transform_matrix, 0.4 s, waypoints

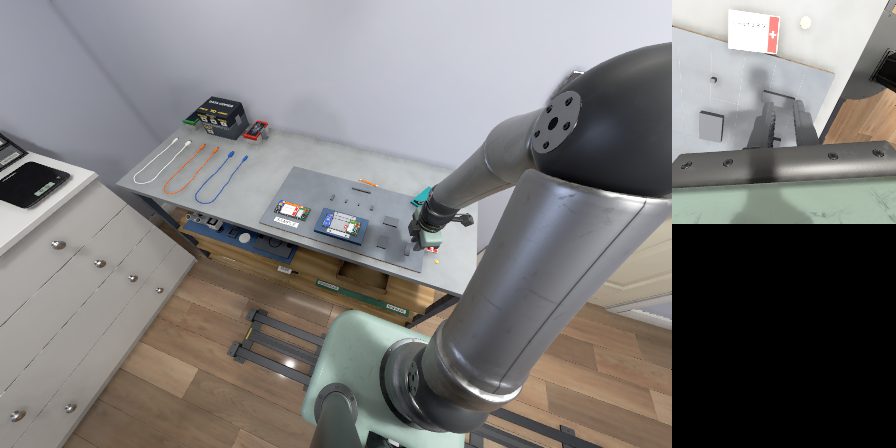R 391 54 72, 0 1 -100, -93 -37 0, 20. Base. Camera -2 174 707, 50 18 -85, 34 -94 0
matrix: 0.367 -0.930 0.003 0.391 -0.930 -0.367 0.006 0.054 -0.004 -0.005 -1.000 0.072; gripper: 0.020
base: 0.000 0.000 0.000

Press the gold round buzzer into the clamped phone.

matrix: 0.488 -0.873 0.000 0.390 -0.873 -0.488 -0.001 -0.024 0.001 0.001 -1.000 0.056
